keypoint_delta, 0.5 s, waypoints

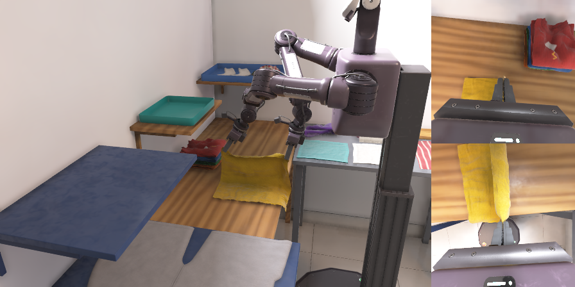R 291 679 1447, -23 97 7, 29 0 96, 2. L 25 672 1530, -49 86 16, 29 -1 96, 2. Base. Camera 1624, -1 39 92, 100 3 0

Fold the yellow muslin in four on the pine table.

R490513471505500511502499502 L486512461512499522509504514 B500500500
